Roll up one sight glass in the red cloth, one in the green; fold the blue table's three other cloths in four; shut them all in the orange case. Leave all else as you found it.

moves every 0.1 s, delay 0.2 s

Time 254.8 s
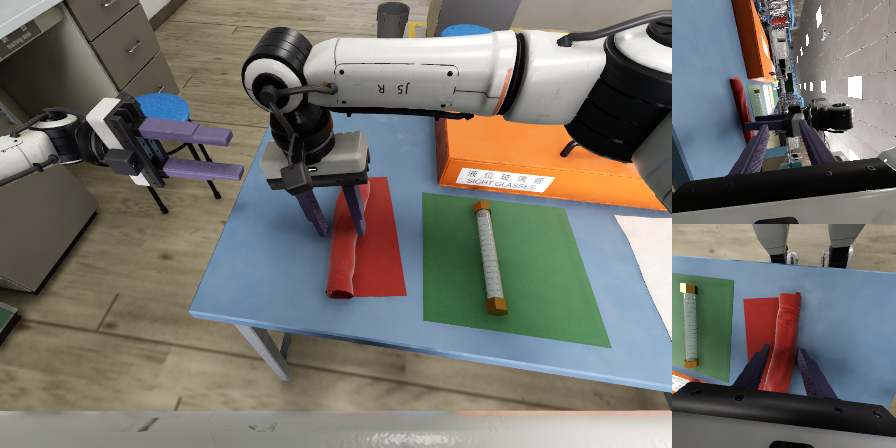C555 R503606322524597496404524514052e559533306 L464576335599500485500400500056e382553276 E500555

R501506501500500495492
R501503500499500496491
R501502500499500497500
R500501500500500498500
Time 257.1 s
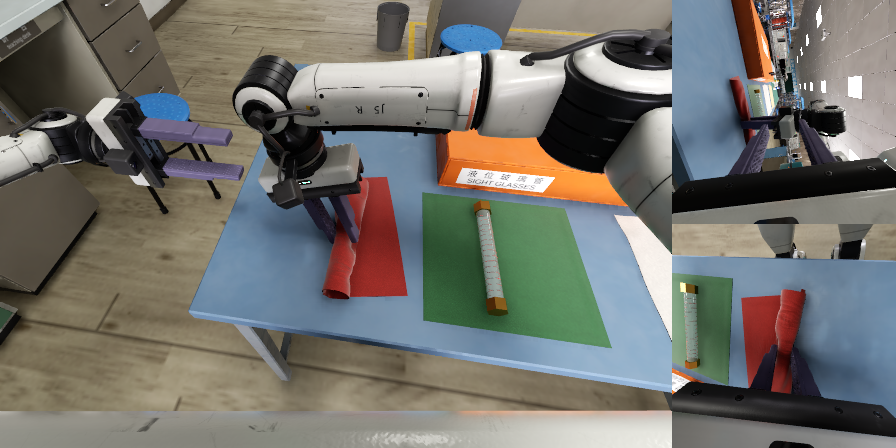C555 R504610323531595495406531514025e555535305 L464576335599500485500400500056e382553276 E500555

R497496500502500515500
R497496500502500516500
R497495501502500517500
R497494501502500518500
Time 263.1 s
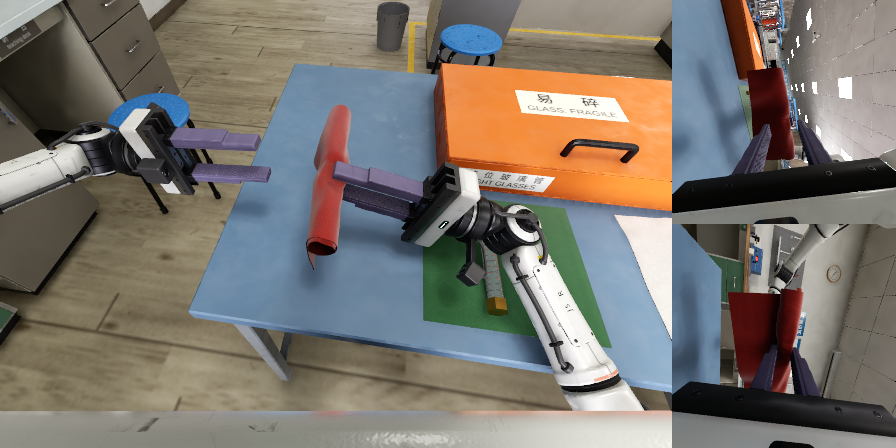C555 R498575324404475514525403497025e583605243 L476577334599492485492400501050e385557277 E500555

L521500497499500496500
L520500498499500497500e507504505
L519499497500500498500
L518497498
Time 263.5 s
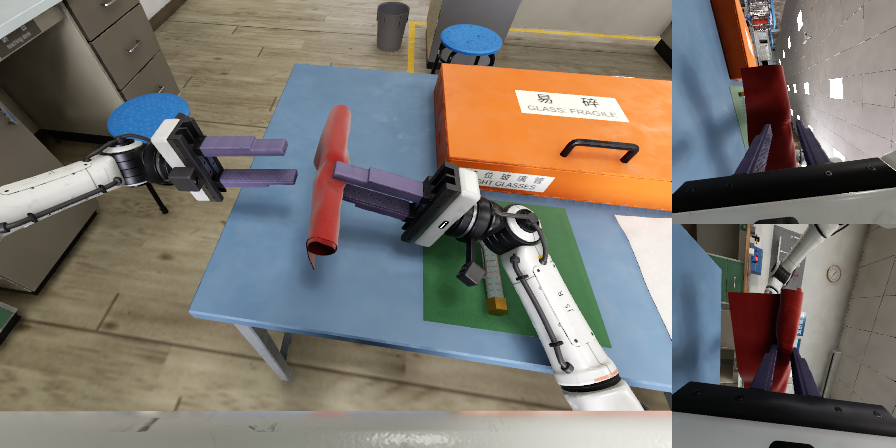C555 R498575324404475514525403497025e583605243 L485577333598485485485401502046e389562279 E500555

L517497497
L517498497
L516498498
L516497498
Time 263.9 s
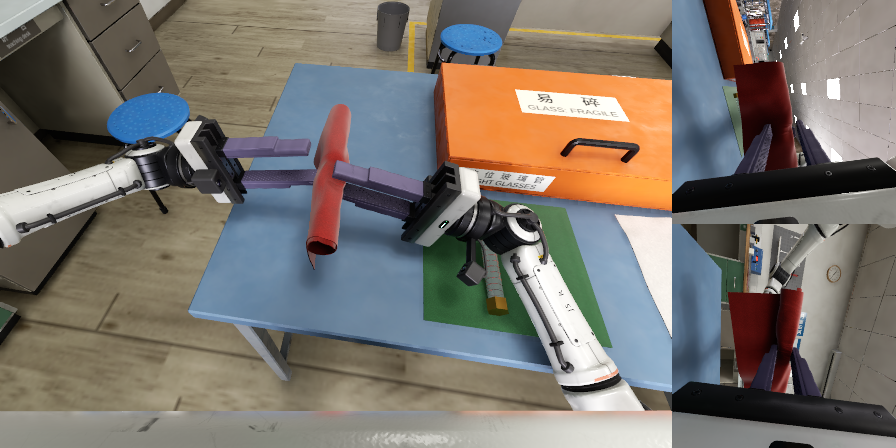C555 R498575324404475514525403497025e583605243 L494576331597483485483401502046e391562281 E500555

L515497498
L512497498
L509498498
L506499499
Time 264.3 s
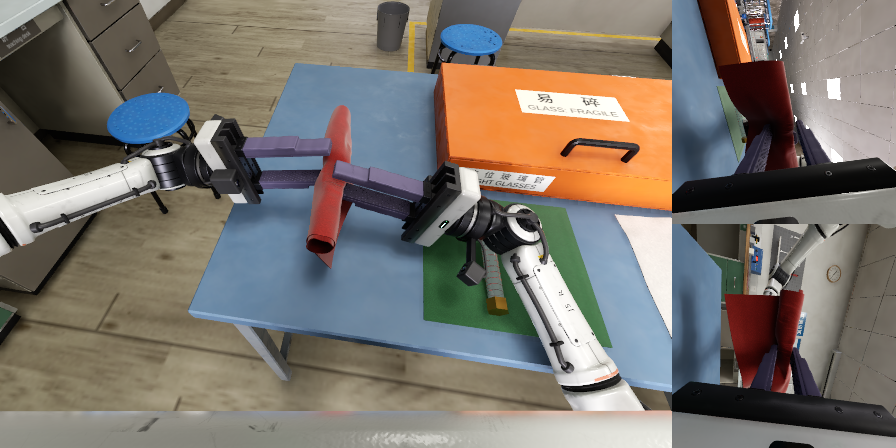C555 R498575324404475514525403497025e583605243 L501575330597483485483401502046e394563282 E500555

hold
hold
hold
hold
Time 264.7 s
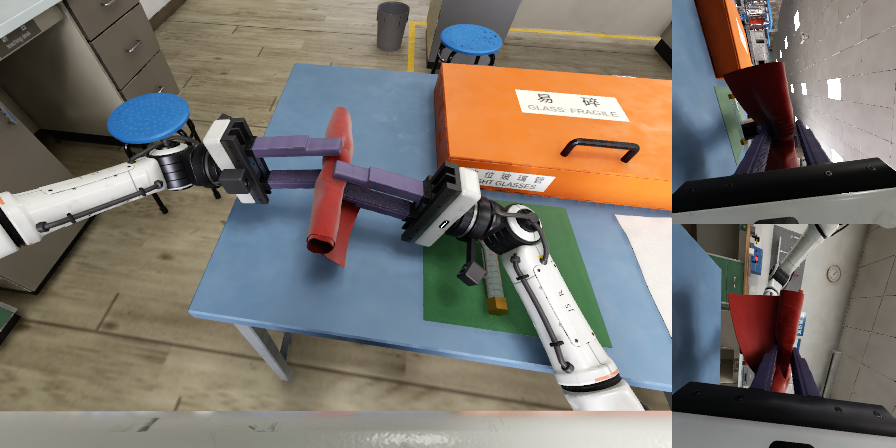C555 R498575323404475514525403497025e583605243 L503574330597483485483401502046e394563283 E500555

L500500500500500499492
hold
hold
hold
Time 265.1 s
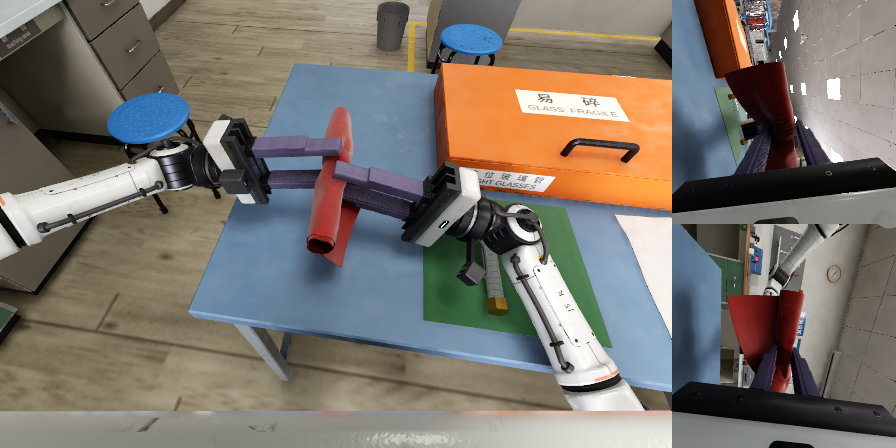C555 R498575323404475514525403497025e583605243 L503574330597482485482402502046e395564283 E500555

L500500500500500500492
hold
L500500500500500500492
hold
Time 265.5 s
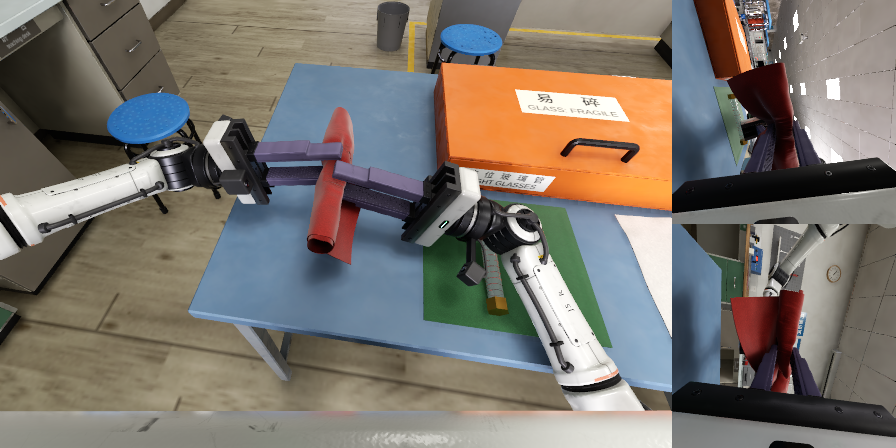C555 R498575324404475514525403497025e583605243 L503574330597482485482402502030e395564283 E500555

L500500500500500500492
hold
hold
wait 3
R500499500500500500517
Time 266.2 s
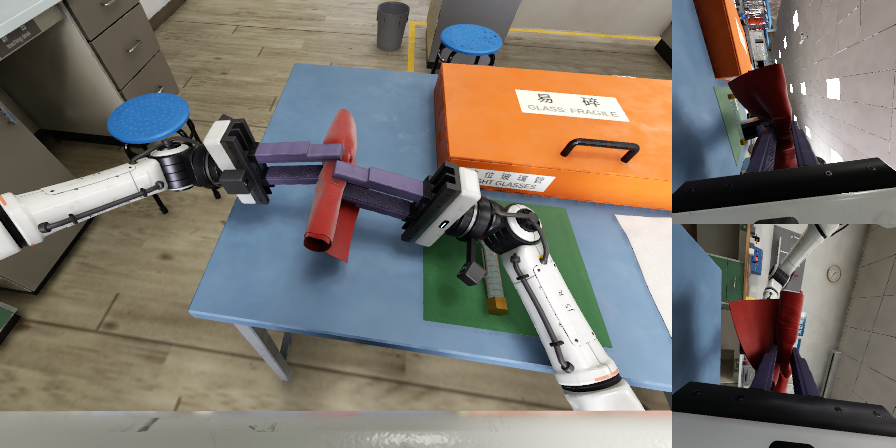C555 R498575324404475514525403497025e583605243 L503574330597482485482402502027e395564283 E500555

hold
hold
hold
hold
hold
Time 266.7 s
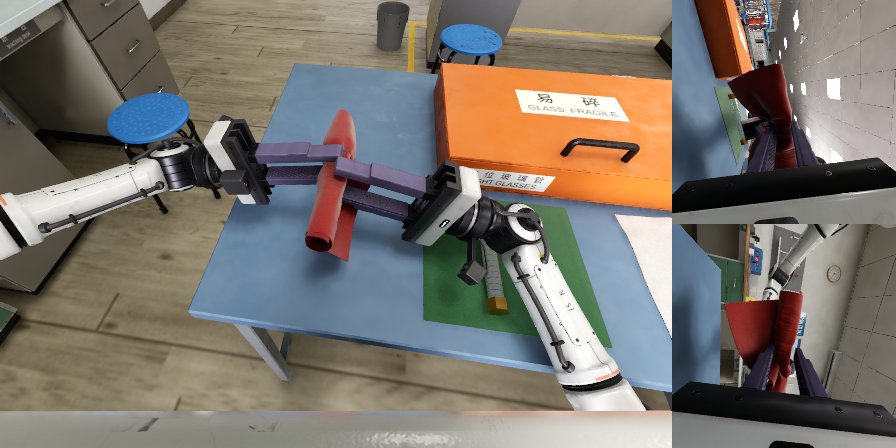C555 R498575324404475514525403497042e583605243 L503575330597483485483402502026e395564283 E500555

hold
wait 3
R501501500500500499500
R503501499500500498500
R506501499500500496500
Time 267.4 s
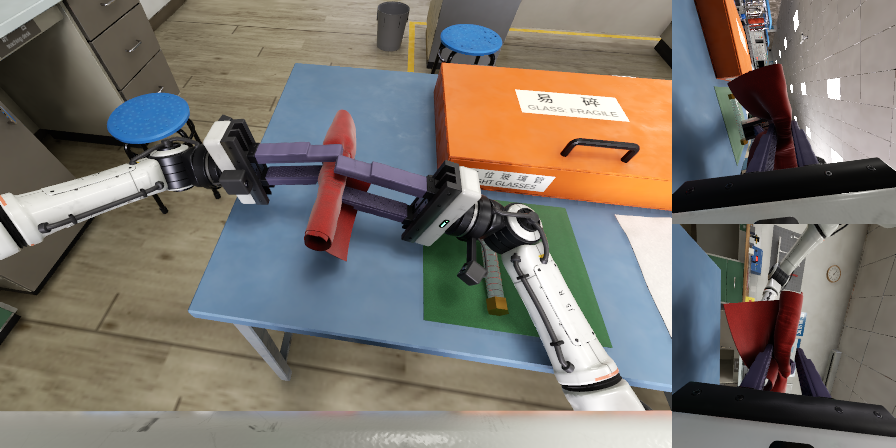C555 R498575324404475514525403497042e583605243 L503575330597483485483402502026e395564283 E500555

R509501499499500494500
R512501499499500492500
R514500498499500491500
R515499497499500490500
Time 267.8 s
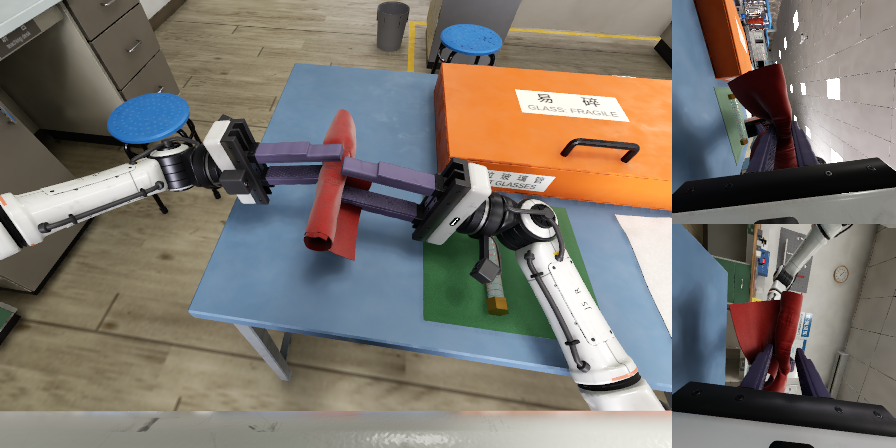C555 R502575323403482514518402498042e587603243 L503575330597482485482402502026e395564283 E500555

R515498497499500490500
R516497497499500491500
R518496496499500491500
R519495496499500490500
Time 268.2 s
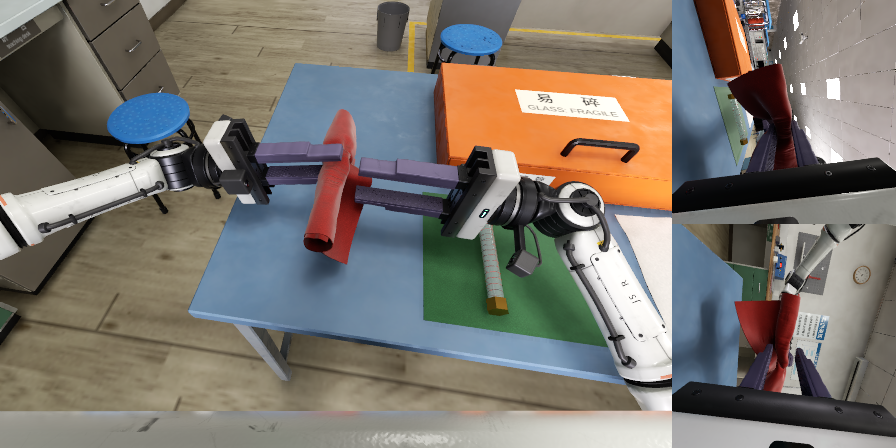C555 R508575322401496515503400499042e597599244 L503575330597482485482402502026e395564283 E500555

R518495496499500491500
R516495496499500492500 L500499500
R514496496499500493500
R510497497499500495500
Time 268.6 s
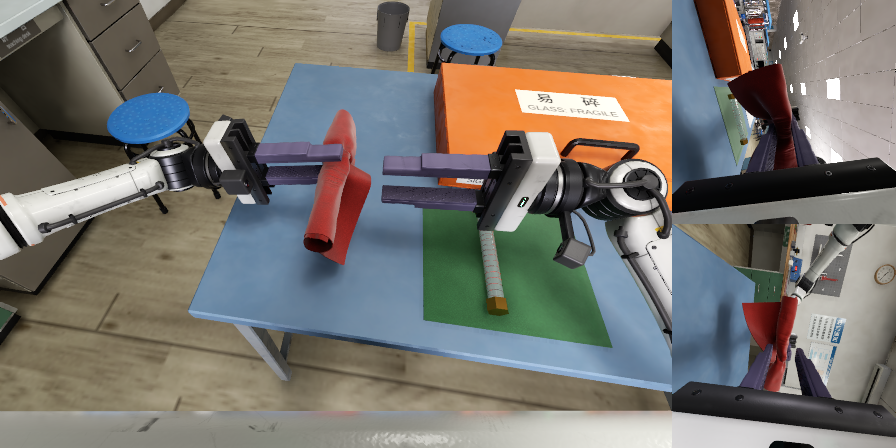C555 R516573320402511515489401501042e607592244 L503575330597482485482402502026e395564283 E500555

R506498499
hold
hold
hold
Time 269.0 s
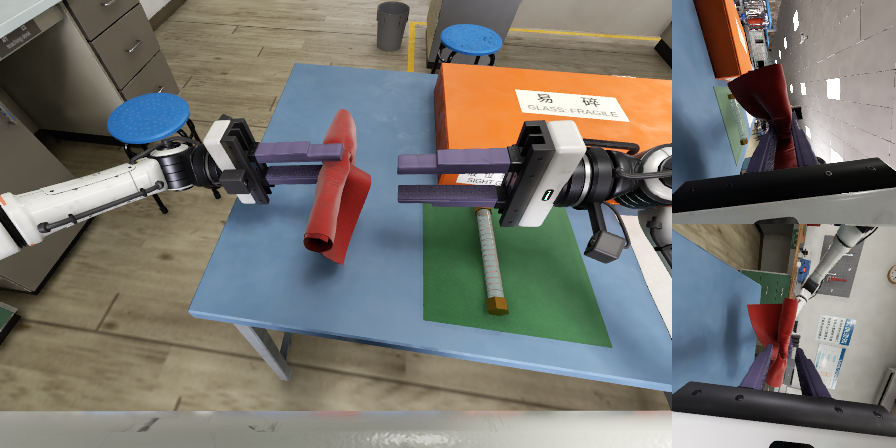C555 R520571319403517515483401502042e612588244 L503574330597482485483402502026e395564283 E500555

hold
R501500498500500498500 L500502500500500502500
R503501497499500496500 L499505500500499504500
R506502495499500494500 L499509500501499508500
R509502493499500492500 L499514500501500512500
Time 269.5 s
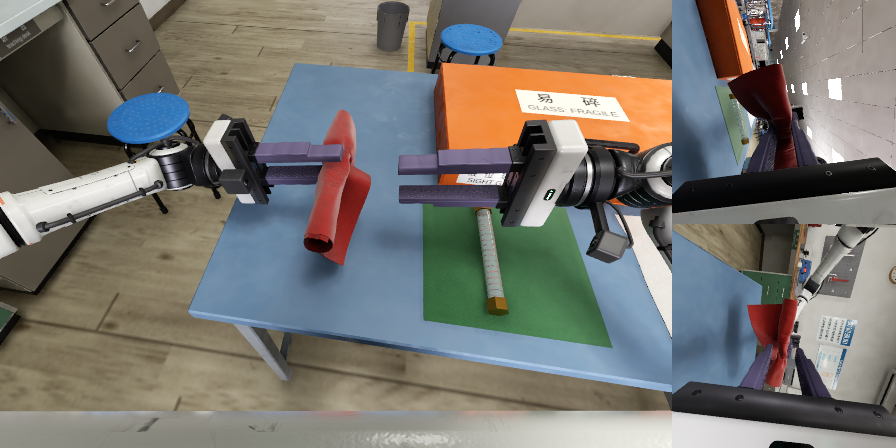C555 R520571319403519515482402502042e612588244 L503575330598484485485401502026e394563283 E500555

R511502492498500489500 L498518500502501515500
R512503491498499488500 L497520500502500516500
R512504490498499488500 L496520500502500517500
R512504490498500488500 L496520500502500518500
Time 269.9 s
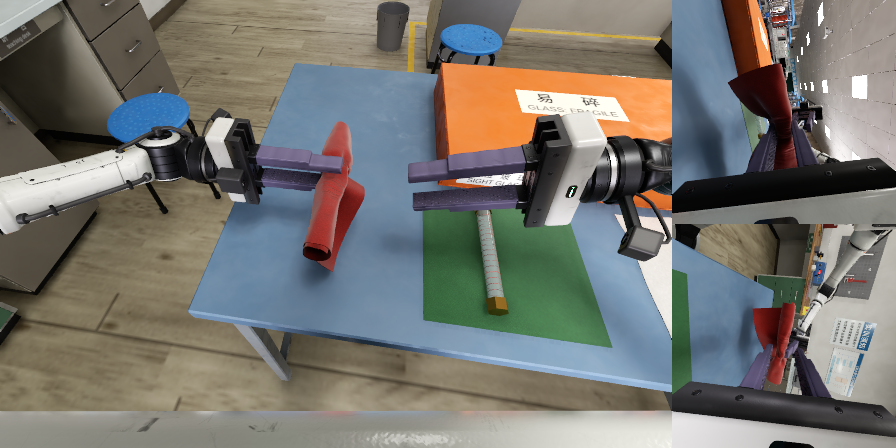C555 R525573315407534514466406505042e619580245 L502583330599506485506400499026e391556284 E500555

R511505490498500488500 L496518501503500518500e497473506
R509505491498500488500 L495516501503500517500
R507506492498500488500 L495513501502500517500
R506506493498500489500 L495512501502500518500
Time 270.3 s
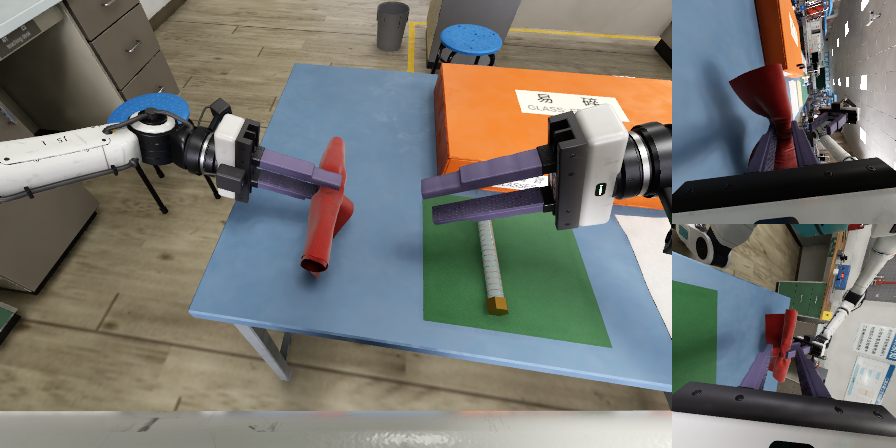C555 R530575311415551513450414508042e625572246 L500591330594532486532405496026e390546286 E500555

R506506493499499489500 L494511501503500518500
R505506493499499489500 L494511500503500517500
R505506493498500489500 L494511500502500517500
R505506493498500489497 L494510501502500517500
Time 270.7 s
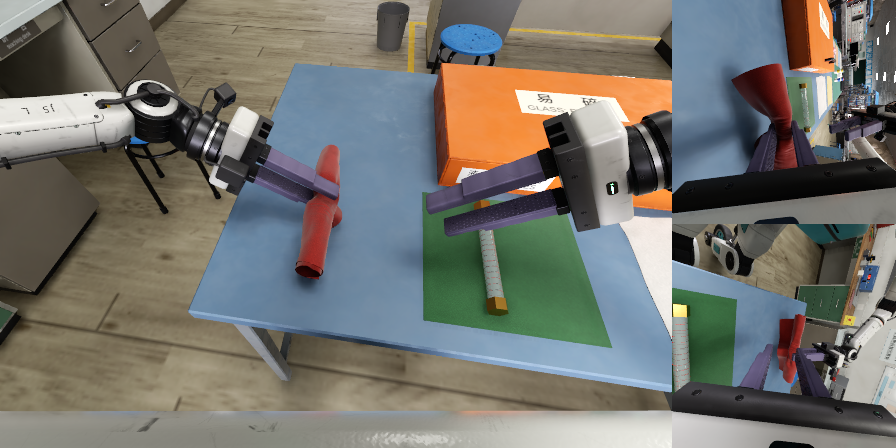C555 R532577308423563511437423509042e626568248 L498596331584554488553416493026e391537288 E500555

R505506492499500489500 L493509501502501518500
R505506493499500489500 L493509501502500518500
R505506494498500489500 L494508501502500518500
R504506494498500490500 L494507501503500517500
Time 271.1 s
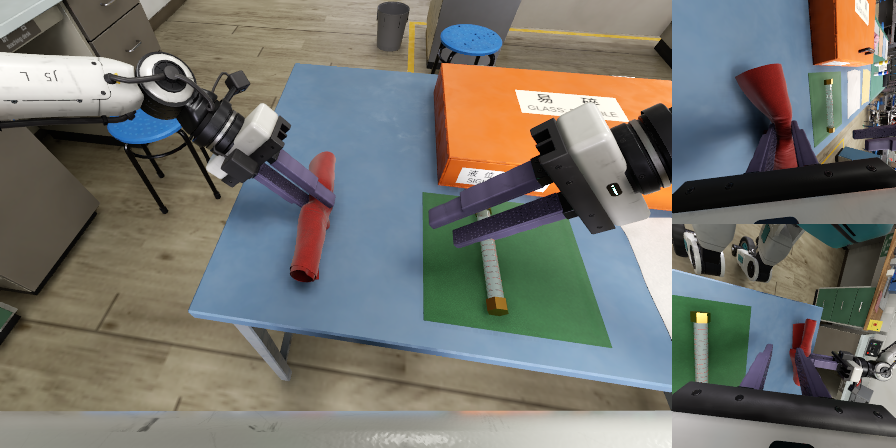C555 R534580305435575510425434511042e627564253 L495600331567574490573433490026e396525292 E500555

R503507494498500490500 L493506501503500517500e527469507
R503507494498500489500 L493506500502500517500
R503506495499500489500 L494505501502500518500
R503506495499500489500 L494505501502501518500e531483506
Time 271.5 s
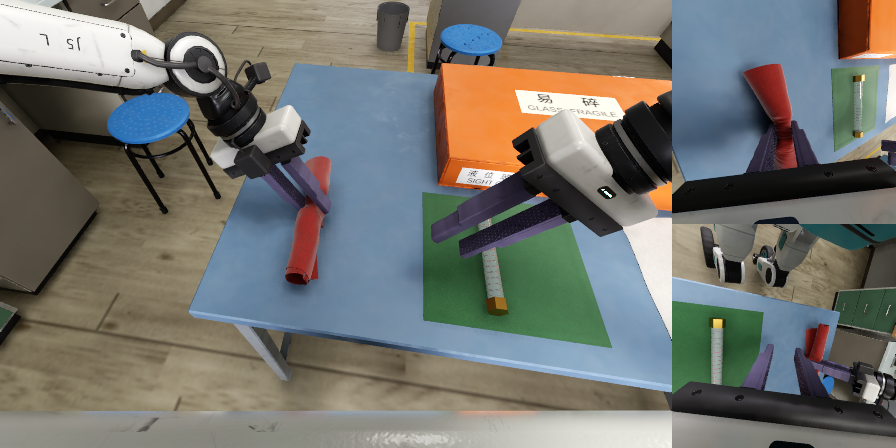C555 R536583302450586507415449513039e624562261 L492604332542590494589457488026e409510296 E500555

R503506494498499489500 L493504501503501518500e528489505
R502506494498499489500e491492519 L493504501503500517500e527493505
R502506494498500489500e493487518 L494504501502500517500e530493505
R502506495499500489500e493485518 L495504500502500517500e532496505
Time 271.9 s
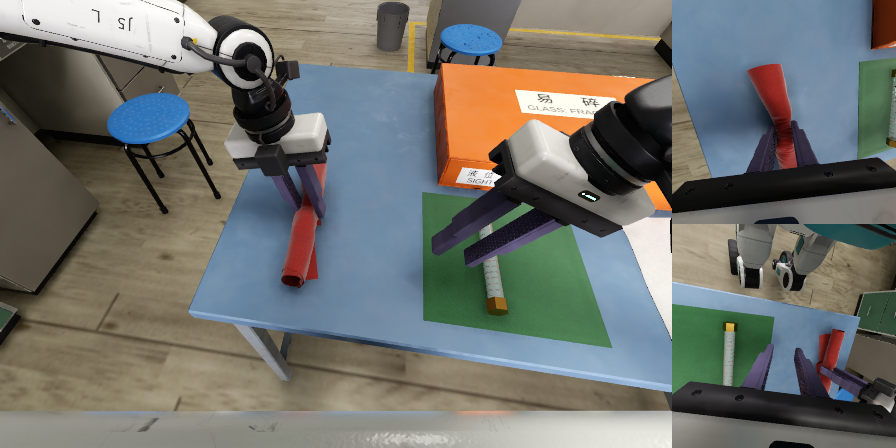C555 R537586300465594505407465513039e620560269 L489606332517599497598483486026e422504298 E500555

R502506495499500489500e492485519 L495505501503500517500e531500504
R501506495498500489500e490485520 L495505501503500517500e533502504
R501506495498500489500e488486520 L495504500502500518500e533505504
R501506495498500489500e487486519 L495503500502500517500e531508503
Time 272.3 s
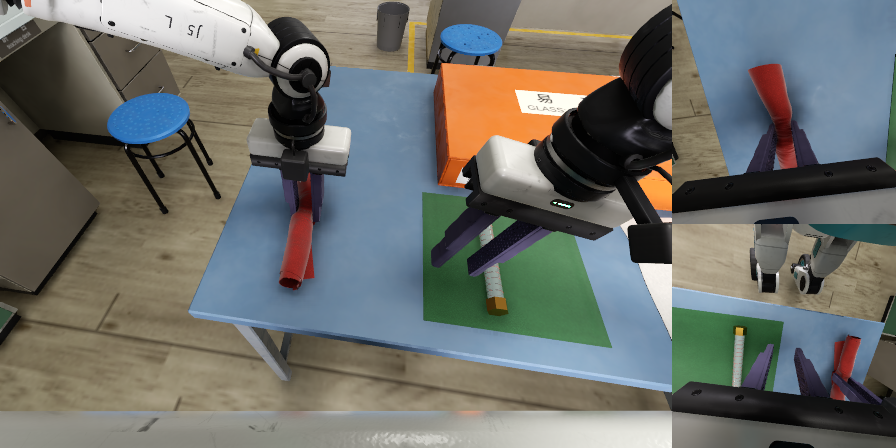C555 R538589298482598503403481514039e616554278 L487608332491600501599509486026e436503300 E500555

R501505495498500490500e487488517 L496502500502500515500e528509502
R501504496499500491500e488491514 L497501501502500513500e523510501
R500503497499500494500e492492510 L498502500502500509500
R500502498499500497500 L498501500501500506500e507507501
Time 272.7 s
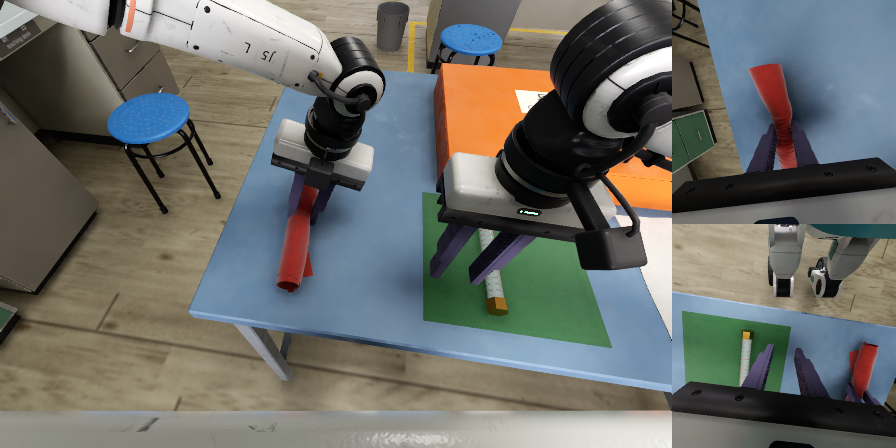C555 R538591296496600500401496514039e612550284 L485609333470595503594530487026e446506301 E500555

R500501499500500499500
hold
hold
hold
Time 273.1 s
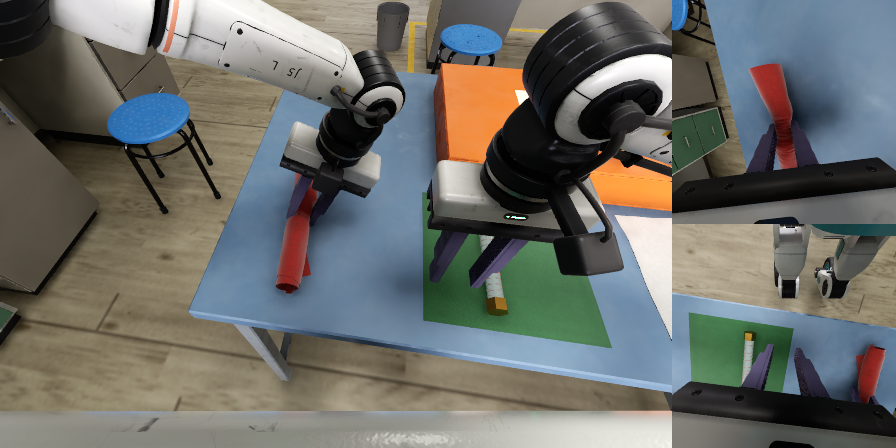C555 R538592295500600500401500514039e609547286 L485610333463593505592537487026e451510302 E500555

L500500500500500500511
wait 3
L500499500
hold
hold
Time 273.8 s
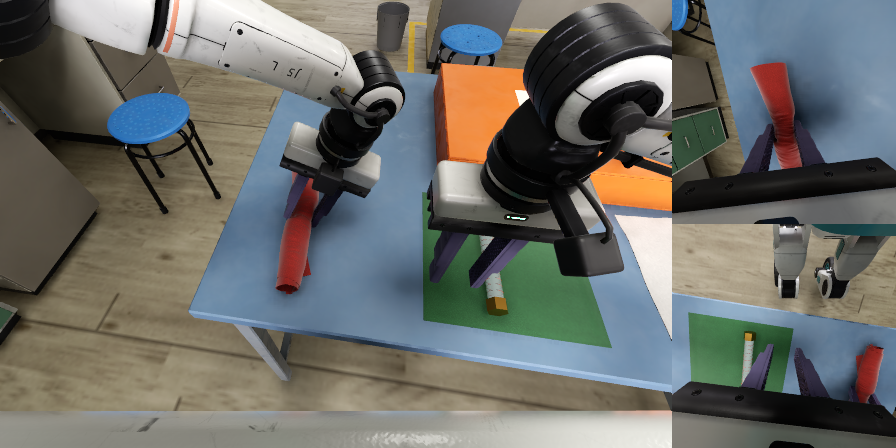C555 R538592295500600500401500514039e609548286 L484610333463593505592537487037e451510302 E500555

hold
hold
hold
L501499500
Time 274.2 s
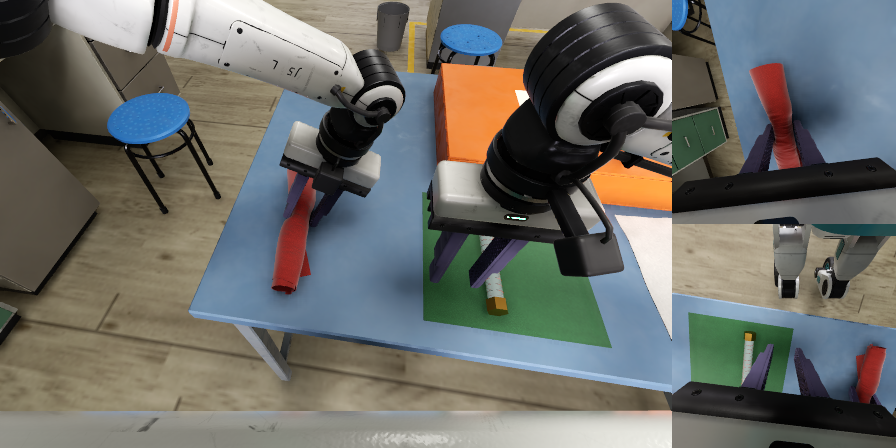C555 R538592295500600500401500514039e609548286 L485610333463593505592537487037e451509302 E500555

L502497500
L503493500500501500500
L504490499
L505488499
L506486500
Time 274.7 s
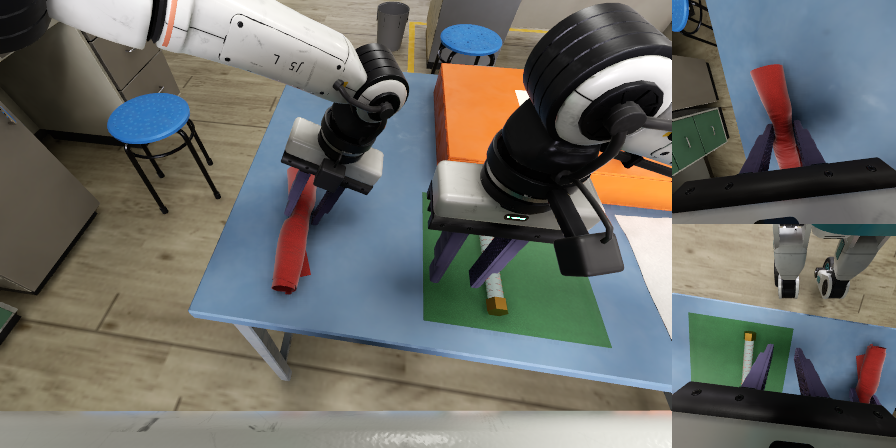C555 R538592295500600500401500514039e609548286 L486607333463593505592537486037e451508301 E500555

L509483502500500498500
L513480505500500495500
L519477508499500491500
L524475512498500487500
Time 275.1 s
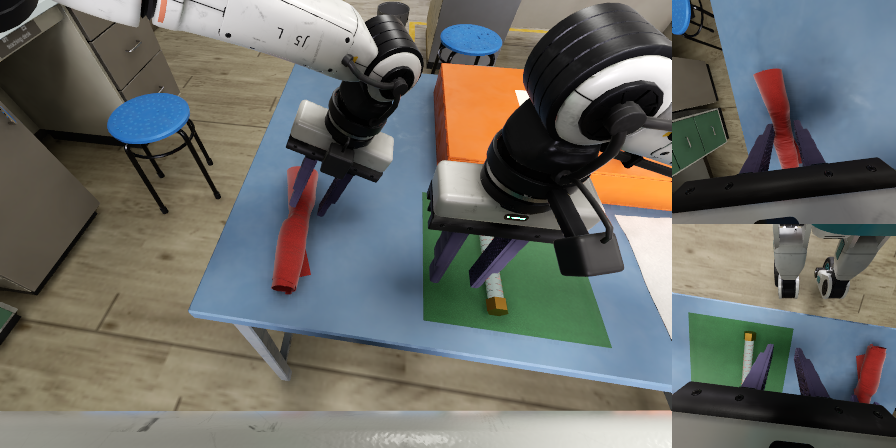C555 R538592295500600500401500514039e609548286 L490600334466594505593534486037e451505300 E500555

L530475515498500485500
L535477517498500485500
L536483516498500486500
L532489514498500489500
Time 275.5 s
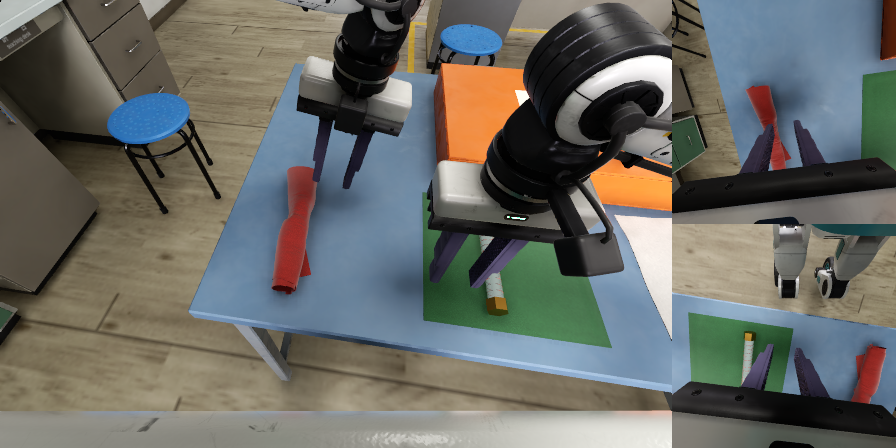C555 R538592295500600500401500514039e609548286 L503589340486599502598514486037e449505300 E500555

L523494510499500492500
L516497506500500495500
L508499503
L502500501500500499500
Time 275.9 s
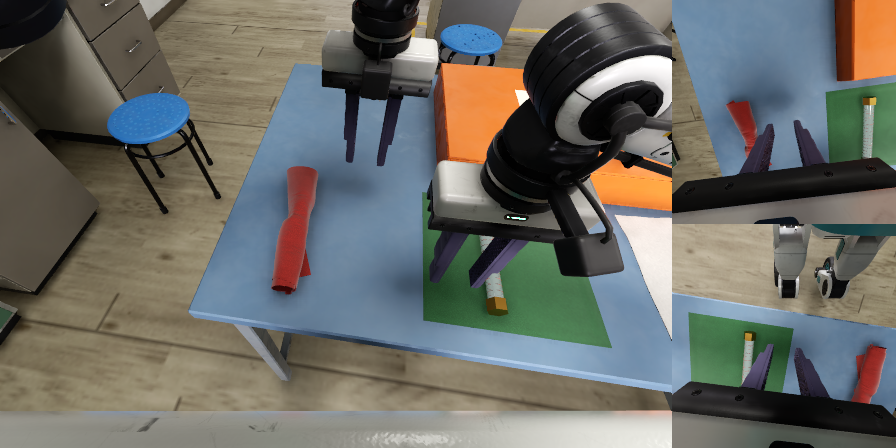C555 R538592295500600500401500514039e609548286 L513586344498600500599502485037e453508301 E500555

hold
hold
B500500499
B500500489
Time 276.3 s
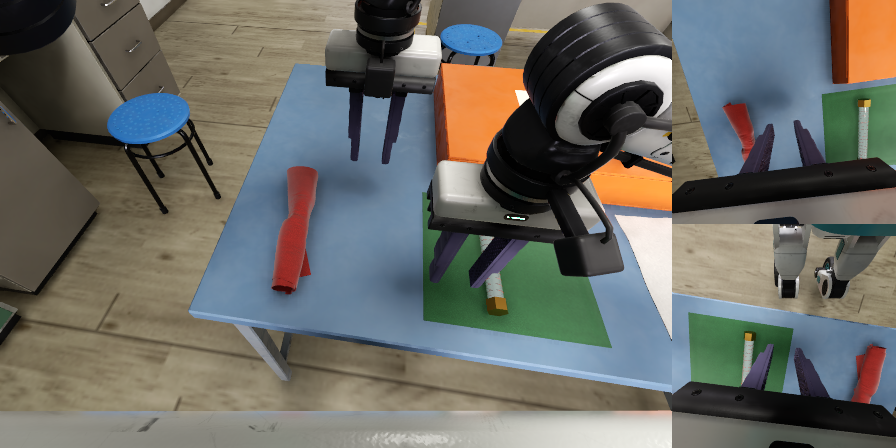C555 R538592295500600500401500514039e609548286 L514586344500600500599500485037e453509301 E500555

B500500472
L502500500 B500500455
R501500499 B500500445
B500500444
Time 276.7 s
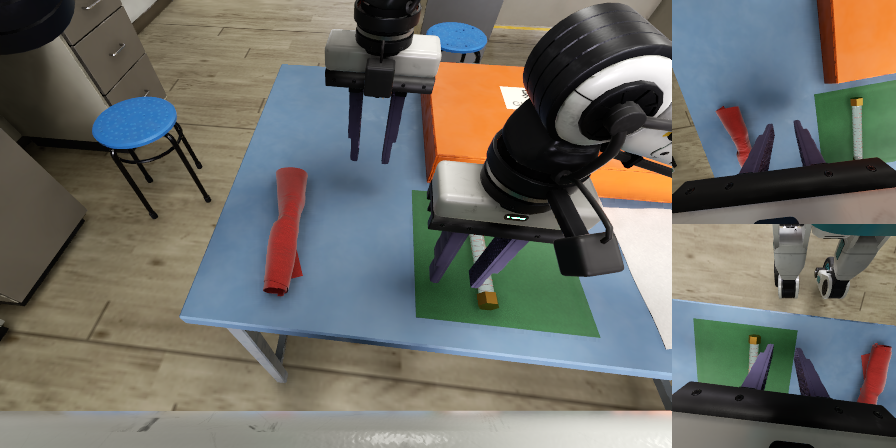C555 R538592295500600500401500514039e609548286 L514586344500600500599500486037e454509301 E500555

B500500450
B500500464
B500500482
L499500500
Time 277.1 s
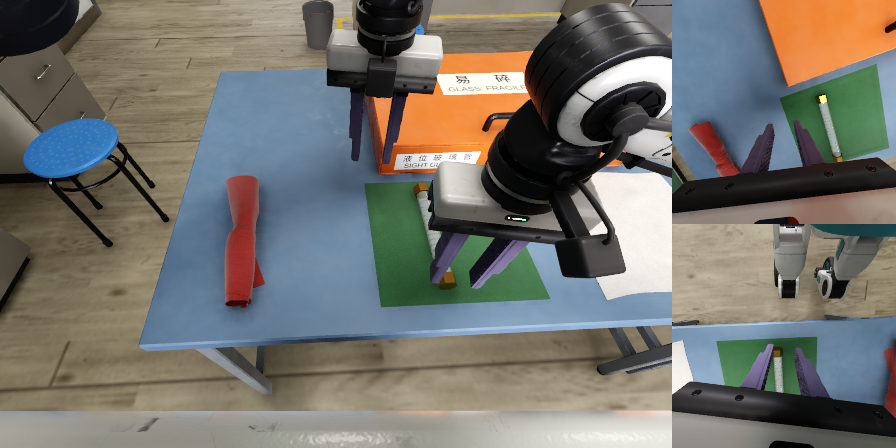C555 R538592295500600500401500514039e608548288 L514586344500600500599500485037e452509300 E500555

R499500501 L498500500
hold
hold
hold
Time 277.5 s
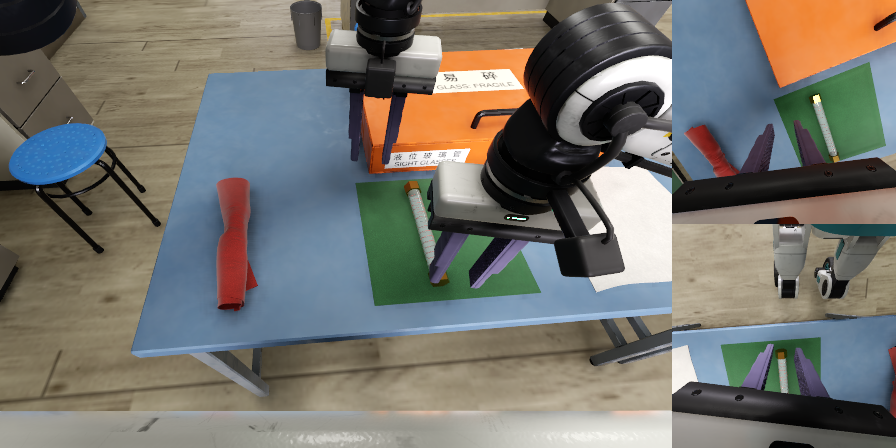C555 R538592295500600500401500514039e609548286 L514586344500600500599500485037e453509301 E500555

R496502502500498500500 L501503501500498500500
R491505504500497500500e494495506 L501508502500496500500
R484509506500494500500e491489510 L502515502500494500500
R479512509500491500500e486488513 L504521503500492500500
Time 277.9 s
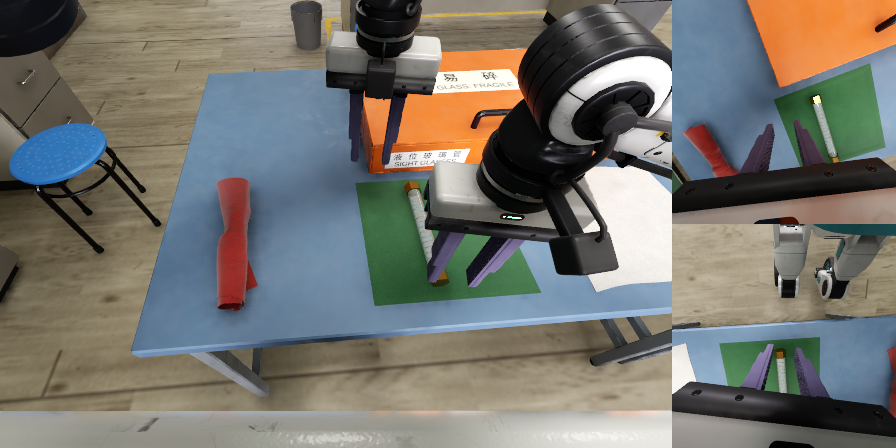C555 R537593296500600500401500512039e608547288 L514587345500600500599500488037e454509301 E500555

R475516511500490500500e479495515 L505526504500490500500
R473519512500489501500 L504529505500489500500
R477520510500491501500 L503528504500491500500
R483520507500494500500 L502526503500494500500
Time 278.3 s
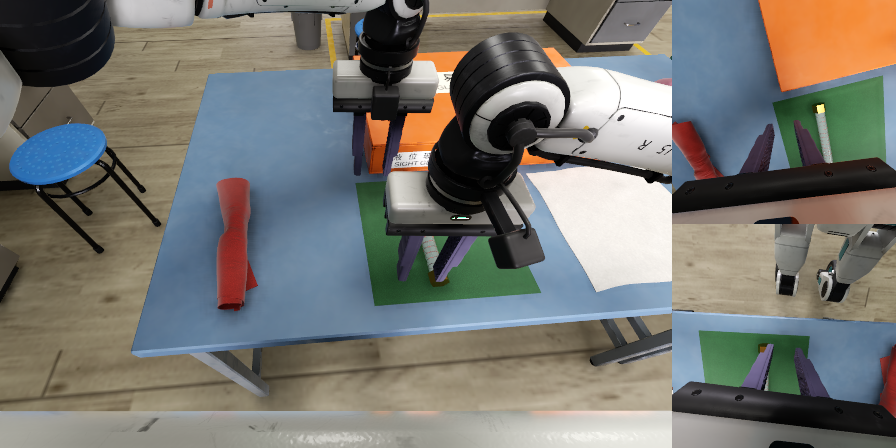C555 R528598300501600500400501500039e602544292 L516596346500600500600500500037e456514302 E500555

R489520504 L502523502501497500500
R494518502501499501500 L501519501
R497515501 L500515500
R498512500 L500512500
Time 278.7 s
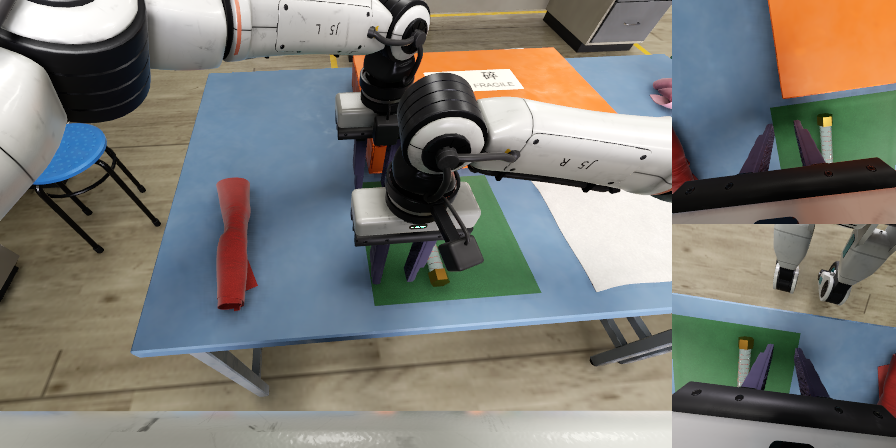C555 R521608303500600500400500491039e595549295 L517608347500600500600500508037e459522302 E500555

R499508500 L500508500
R500505500 L500505501
R500503500 L500503501
L500502500
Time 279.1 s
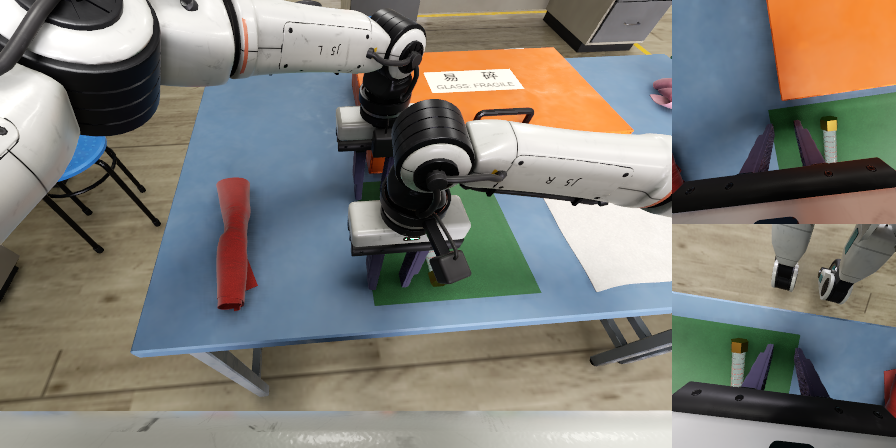C555 R520612303500600500400500491039e595551295 L517612347500600500600500508037e460524303 E500555

hold
R500500500
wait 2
R500501500 L500501500
R500502500 L500503500
R500503500 L500504500
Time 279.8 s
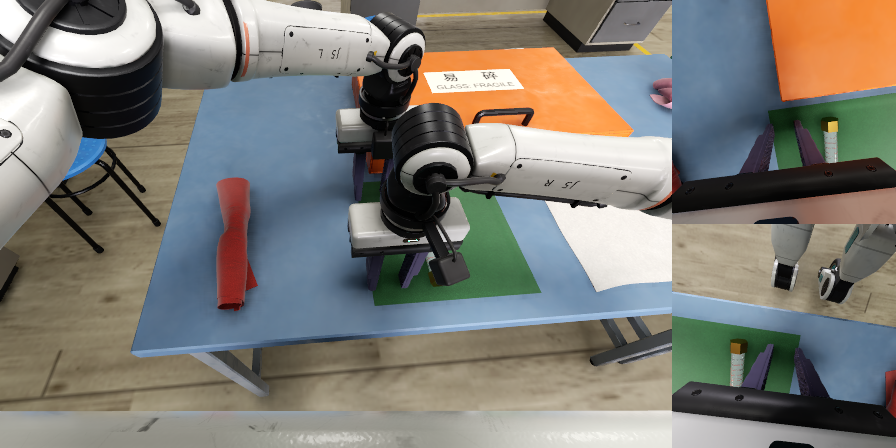C555 R520612303500600500400500491039e595551295 L517612347500600500600500508037e460524303 E500555

R500504500500500500497 L500505500
L500506500
hold
R500504500499500500490 L500506500499500500492
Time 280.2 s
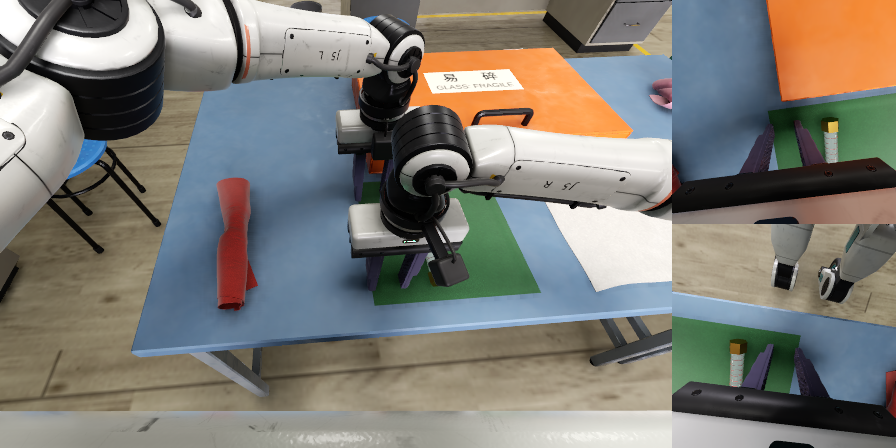C555 R520613303500600501400500491039e595552295 L517613348500600501600500508037e460525303 E500555

L500505500
hold
hold
R501503500
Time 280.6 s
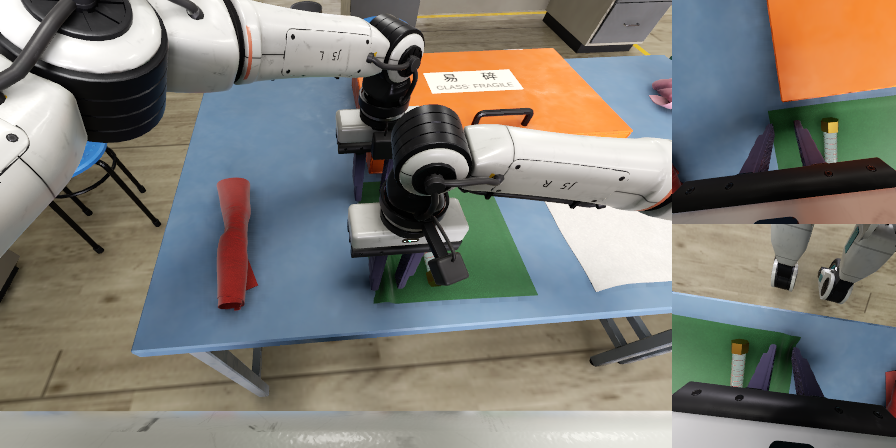C555 R520613303500600500400500491029e595552295 L517613348500600500600500508031e460525303 E500555

L500504500
R501503500500500500494 L500504500500500500494
hold
hold
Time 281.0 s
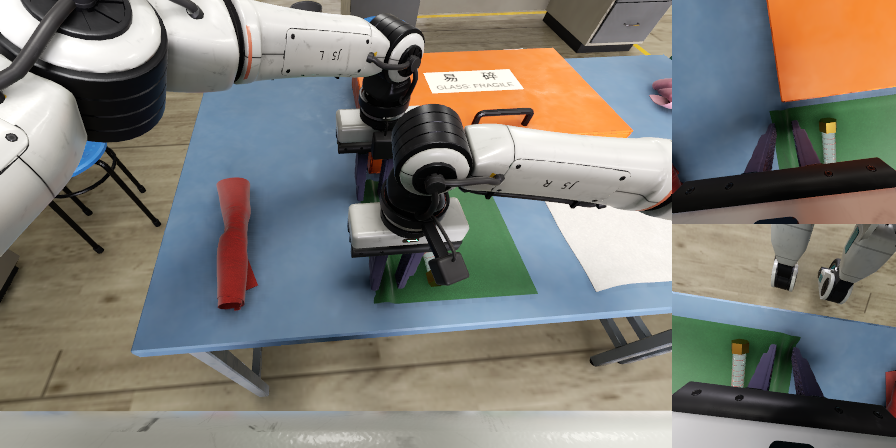C555 R520613303500600500400500491029e595552295 L517613348500600500600500508029e460525303 E500555

R500503500
R500503500499500499493 L500504500500500500493
hold
R501503500500500500500
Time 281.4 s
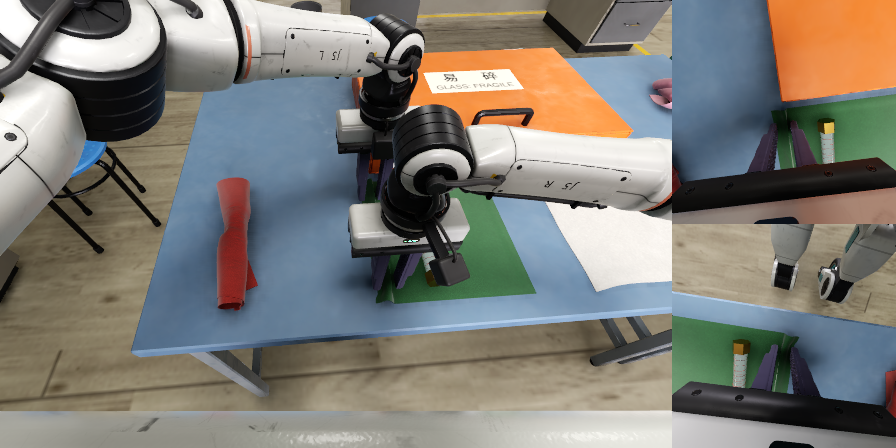C555 R520613303499600500400499491023e595552295 L517613348500600500600500509024e460525303 E500555

hold
R501503500500500500494 L500505500500500500493
hold
L500504500
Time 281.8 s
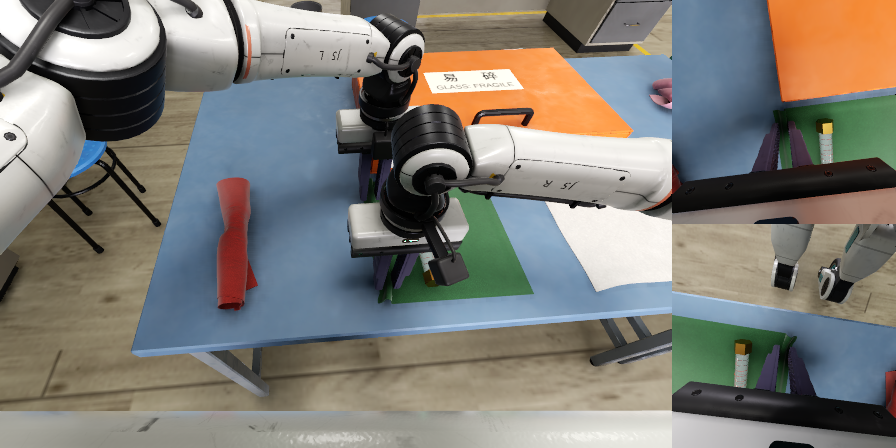C555 R520613303500600500400500491016e595552295 L517613348500600500600500509017e460525303 E500555

hold
R501504500499500499496 L500504500500500500497
R501503500
R501503500500500500500
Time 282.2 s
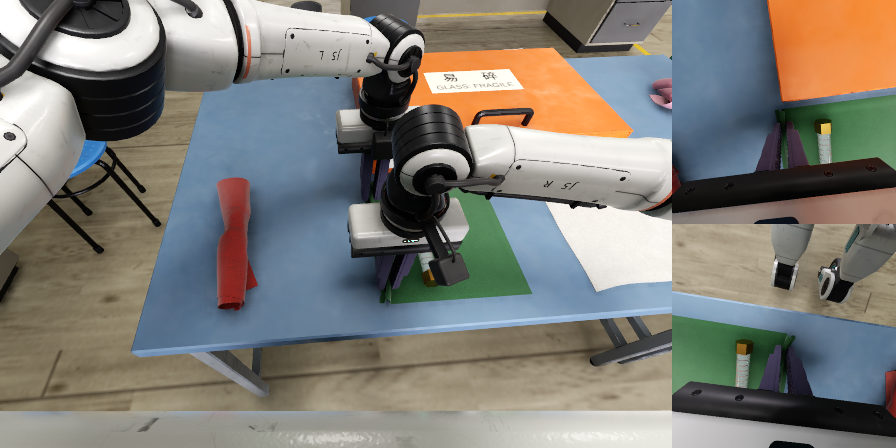C555 R520613303500600500400500491011e595552295 L517613348500600500600500509010e460525303 E500555

hold
hold
hold
L500505500
